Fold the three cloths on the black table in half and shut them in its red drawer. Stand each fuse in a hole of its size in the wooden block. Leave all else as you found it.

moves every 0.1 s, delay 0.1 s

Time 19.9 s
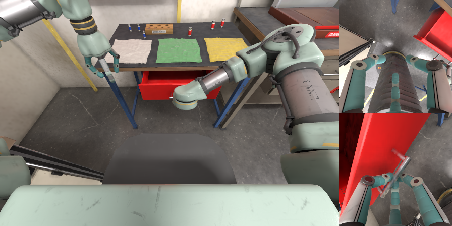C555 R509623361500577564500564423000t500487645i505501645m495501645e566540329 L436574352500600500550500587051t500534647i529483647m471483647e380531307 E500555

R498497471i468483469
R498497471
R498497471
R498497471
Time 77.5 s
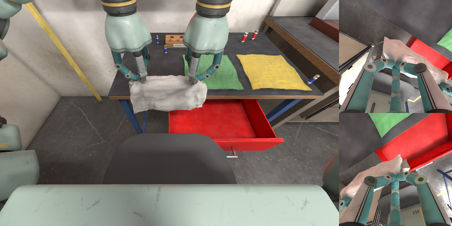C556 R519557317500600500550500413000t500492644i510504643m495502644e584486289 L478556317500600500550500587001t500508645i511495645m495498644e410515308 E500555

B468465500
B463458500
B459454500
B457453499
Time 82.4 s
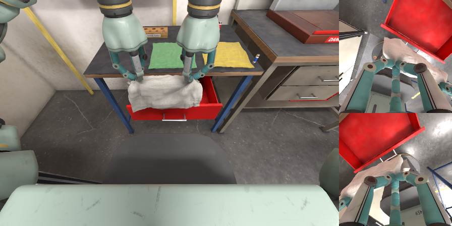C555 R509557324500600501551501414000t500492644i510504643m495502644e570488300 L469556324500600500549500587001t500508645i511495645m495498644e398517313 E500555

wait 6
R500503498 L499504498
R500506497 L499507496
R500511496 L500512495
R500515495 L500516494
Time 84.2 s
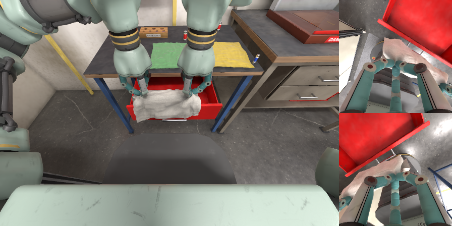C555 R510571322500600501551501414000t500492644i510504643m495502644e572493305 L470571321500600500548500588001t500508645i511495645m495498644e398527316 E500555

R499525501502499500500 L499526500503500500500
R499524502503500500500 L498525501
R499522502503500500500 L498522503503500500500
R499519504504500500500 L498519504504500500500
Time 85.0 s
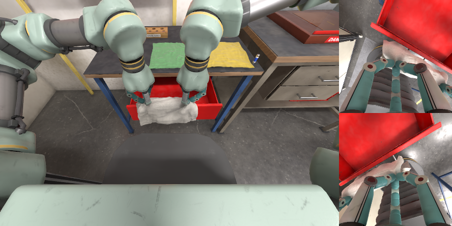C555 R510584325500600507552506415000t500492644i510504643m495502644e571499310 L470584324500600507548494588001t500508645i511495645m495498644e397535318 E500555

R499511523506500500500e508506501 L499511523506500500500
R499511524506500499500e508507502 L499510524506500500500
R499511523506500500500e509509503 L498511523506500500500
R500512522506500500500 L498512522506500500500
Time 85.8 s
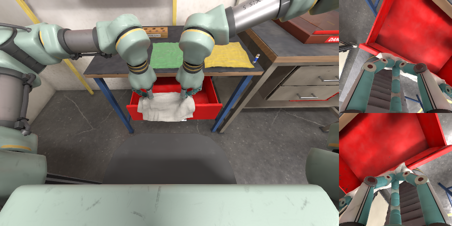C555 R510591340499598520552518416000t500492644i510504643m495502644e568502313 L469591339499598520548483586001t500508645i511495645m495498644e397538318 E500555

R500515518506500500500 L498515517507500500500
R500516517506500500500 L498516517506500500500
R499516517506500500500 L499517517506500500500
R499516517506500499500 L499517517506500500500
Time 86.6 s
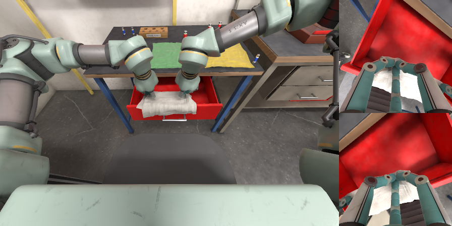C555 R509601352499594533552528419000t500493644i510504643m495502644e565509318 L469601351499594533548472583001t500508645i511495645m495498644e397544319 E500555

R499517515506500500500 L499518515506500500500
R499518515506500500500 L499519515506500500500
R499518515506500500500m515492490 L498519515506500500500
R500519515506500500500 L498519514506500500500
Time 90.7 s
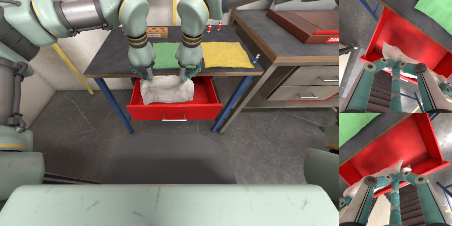C555 R509580355500599514551512415000t500492644i510504643m495502644e565502314 L469580354500599514548488587001t500508645i511495645m495498644e400528317 E500555

R499471486493500499500 L498472486493500500500
R499476481494500500500 L498476481494500500500
R499480474495500500500 L498480473495500500500
R499483468495500500500 L498483467495500500500
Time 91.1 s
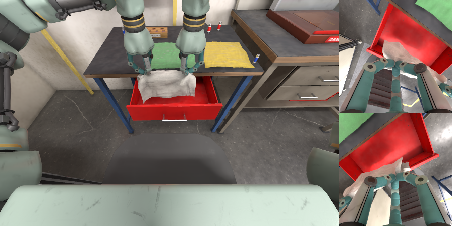C555 R509571350500600507551506414000t500492644i510504643m495502644e564497311 L469570349500600507548494588001t500508645i511495645m495498644e402521316 E500555

R499486463495500499500e519489485 L499487462495500500500
R499490461496500499500e519490485 L498491461496500500500
R499495460497500500500e521493486 L498496460497500500500
R499500461e522495487 L498500461
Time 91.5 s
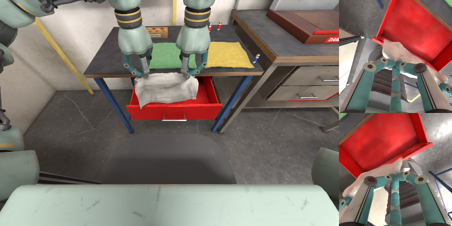C555 R509566339500600502551501414000t500492644i510504643m495502644e566493307 L469566338501600502548498588001t500508645i511495645m495498644e400518314 E500555

R499503462e523497488 L499503462
R499505463 L499505462
R499507464 L499507464
R499509467 L498509466
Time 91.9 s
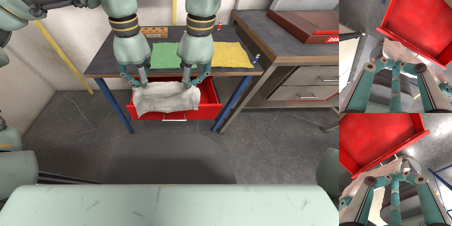C555 R510567327500600501552501414000t500492644i510504643m495502644e569490303 L469566326500600501548499588001t500508645i511495645m495498644e397519313 E500555

R499509472 L498509472
R499508479 L498509478
R500505486
R499503493 L498504493
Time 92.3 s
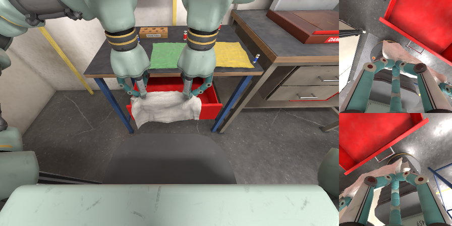C555 R510569319500600501551501414000t500492644i510504643m495502644e571490302 L469569318500600501548499588001t500508645i511495645m495498644e396521313 E500555

hold
hold
hold
hold
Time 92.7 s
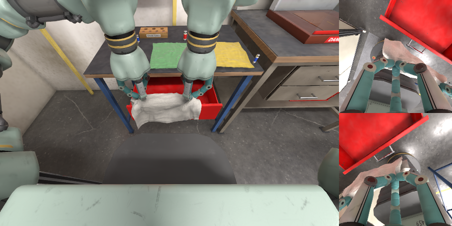C555 R510570318500600501551501414000t500492644i510504643m495502644e571490302 L469569317501600501548499588001t500508645i511495645m495498644e396521313 E500555

hold
hold
hold
hold
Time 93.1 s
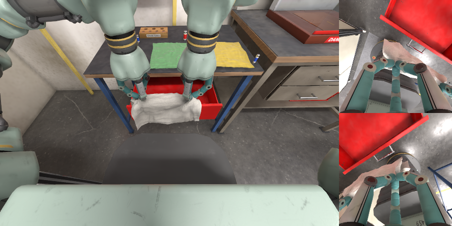C555 R510570318500600501551501414000t500492644i510504643m495502644e571490302 L469569317501600501548499588001t500508645i511495645m495498644e396521313 E500555

hold
hold
hold
hold
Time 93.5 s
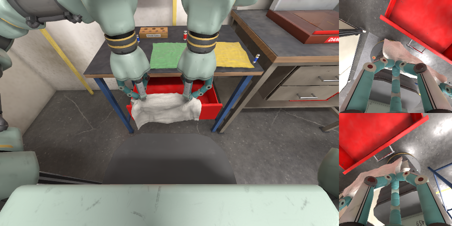C555 R510570318500600501551501414000t500492644i510504643m495502644e571490302 L469569317501600501548499588001t500508645i511495645m495498644e396521313 E500555

hold
hold
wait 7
R500503499 L499504499
R500507499 L499507499
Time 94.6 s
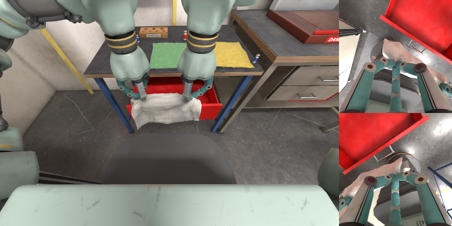C555 R510570318500600501551501414000t500492644i510504643m495502644e571490302 L469569317500600501548499588001t500508645i511495645m495498644e396521313 E500555

R500511499 L499512499
R500515499 L499515499499500500500
R500518500499499499500 L499519499
R500521500 L499521499
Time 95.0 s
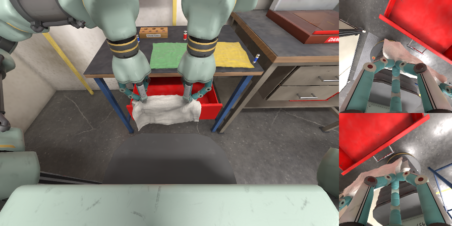C555 R510572317500600501551501414000t500492644i510504643m495502644e571491303 L469572317500600501548499588001t500508645i511495645m495498644e396523314 E500555

R500522501 L499523500
R499523501 L499523500
R499522501 L499523500
R499522501 L499523501500501501500
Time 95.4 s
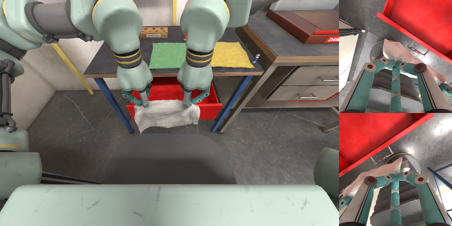C555 R510579318501600500552500415000t500492644i510504643m495502644e570494306 L470579317500600500548500588001t500508645i511495645m495498644e396528315 E500555

R500523503 L498523503
R500524505 L498523504
R500523507 L498523506500500500500
R499522508 L498522508
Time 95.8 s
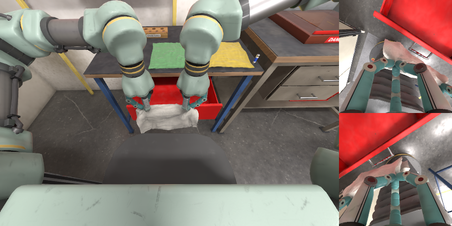C555 R510586319501600500552499415000t500492644i510504643m495502644e570498310 L470586318500600500549501587001t500508645i511495645m495498644e397532317 E500555

R499519510 L498519510
R499516512 L498516512
R499512515 L499513514
R499510517 L499510517
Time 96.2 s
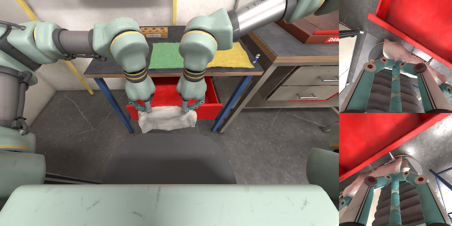C555 R510592322501600500552499415000t500492644i510504643m495502644e569502313 L470592321500600499548501587001t500508645i511495645m495498644e396536317 E500555

R499508520 L498508520
R500507521 L498507522
R500506522e508508502 L498506522
R499505523 L499506522
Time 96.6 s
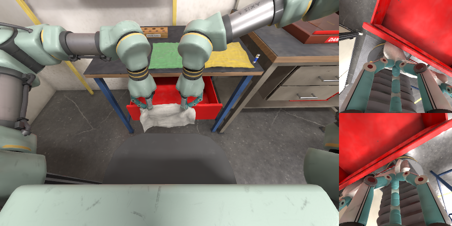C555 R510595328501600500552499415000t500492644i510504643m495502644e568505315 L469595327500600499548501588001t500508645i511495645m495498644e397537318 E500555

R499505522 L499506522
R499505522 L498506521
R499505522 L498505521
R499504521 L498505521
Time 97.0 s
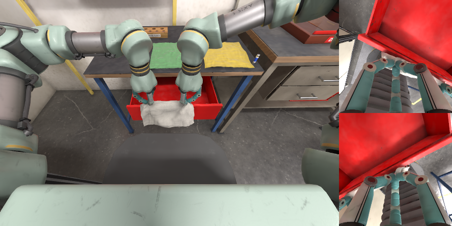C555 R510596335501600500552499415000t500492644i510504643m495502644e566507316 L469596334500600499548501588001t500508645i511495645m495498644e398538318 E500555

R499504520 L499504520
R500503518 L499504518
R500503515 L499503515
R500502511 L498502511
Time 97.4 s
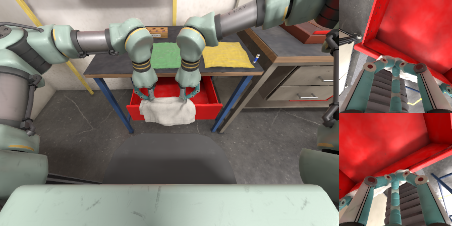C555 R510598342501600500552499415000t500492644i510504643m495502644e565509318 L469598341500600499548501587001t500508645i511495645m495498644e399538319 E500555

R499501507 L498501507
hold
hold
hold
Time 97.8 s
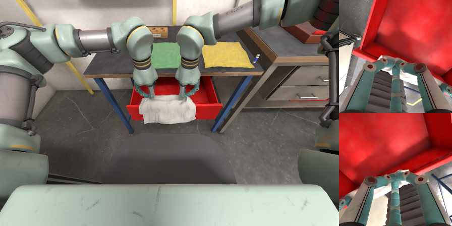C555 R510598345501600500552499415000t500492644i510504643m495502644e564510318 L469598344500600499548501587001t500508645i511495645m495498644e400538319 E500555

hold
hold
hold
hold
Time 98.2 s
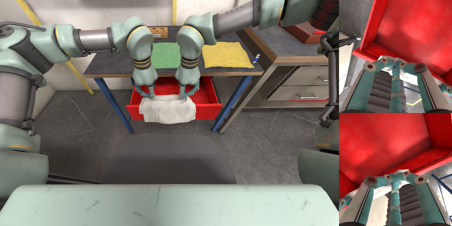C555 R510598345501600500552500415000t500492644i510504643m495502644e564510318 L469598344500600499548501587001t500508645i511495645m495498644e400538319 E500555

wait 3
R499503501 L499503500
R499505503 L499505502
R499509505 L499509505
R500511507 L498511508
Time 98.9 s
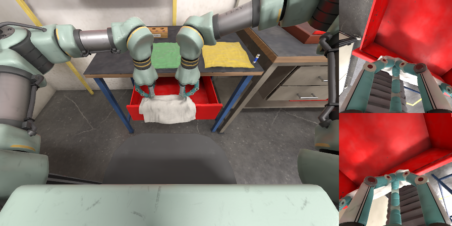C555 R510598345501600500552500415000t500492644i510504643m495502644e564510319 L469598344500600499548501588001t500508645i511495645m495498644e400538320 E500555

R500514509 L498514509
R499516510 L498516510
R499517511 L499517510
R499518510 L498518510501499499500
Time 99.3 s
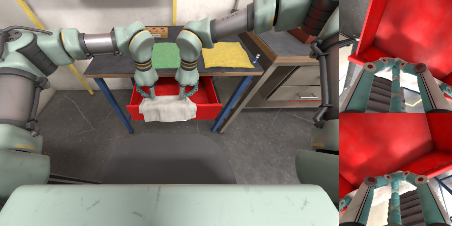C555 R510602348501600500552499415000t500492644i510504643m495502644e563513320 L469602347500600499548501587001t500508645i511495645m495498644e401541320 E500555

R499518510 L498518509
R499519509 L498519508
R499519508 L498520508
R500519507 L499520507
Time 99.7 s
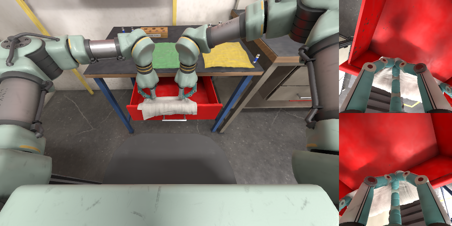C555 R509608351501600500552499415000t500492644i510504643m495502644e562518322 L469608350500600500548500588001t500508645i511495645m495498644e402544321 E500555

R500519507 L499520507
R500520507501501501500 L499520507
R499520507 L499519507
R499520507502500500500 L499520507502500500500
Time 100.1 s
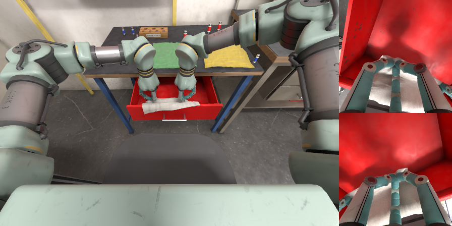C555 R509614354500600500552500415000t500492644i510504643m495502644e561522324 L469614353500600500548500588001t500508645i511495645m495498644e403548321 E500555

R499519507503500500500 L499520507503500500500
R499519507504500500500 L498519507504500500500
R499518507504500500500 L498518506504500500500
R499517506504500500500 L499517505504500500500
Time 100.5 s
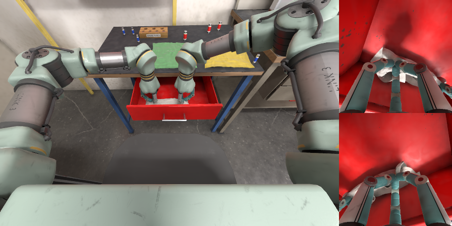C555 R509620357500600502552502414000t500492644i510504643m495502644e560526325 L469620356500600502548498588001t500508645i511495645m495498644e404552322 E500555

R500514505 L499514504504500500500
R500510503503500500500 L499511503
R499506502 L499507502
hold
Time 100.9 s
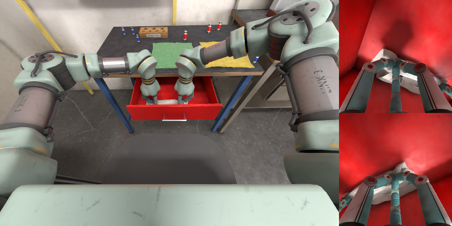C555 R509625359500600506552505415000t500492644i510504643m495502644e560529326 L469625358500600506548494588001t500508645i511495645m495498644e404555322 E500555

hold
hold
hold
R500502499502500499500 L498501499502500500500
R500503499503500499500 L498502499504500501500
